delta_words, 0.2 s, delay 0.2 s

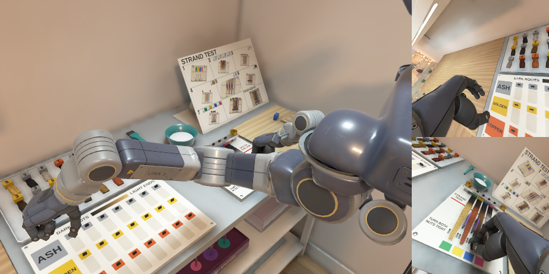R 196 647 811, -6 100 -4, -64 -1 76, 2, tips 16 34 124, 17 57 125, 6 45 63, -10 43 56, -22 42 51. L -276 528 429, 1 100 0, 100 -1 -2, 36, tips 16 -21 124, 24 -72 126, 6 -72 125, -10 -40 66, -22 -39 60. Base. Camera 692, 2 56 83, 100 -3 0

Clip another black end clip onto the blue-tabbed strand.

R down 6 tipaway 0 close 2t502516494i502484493m500500500r500500500l501500500 L right 0 tipaway 0 open 1t500500500i500500500m500500500r500500499l501499500 B500500500
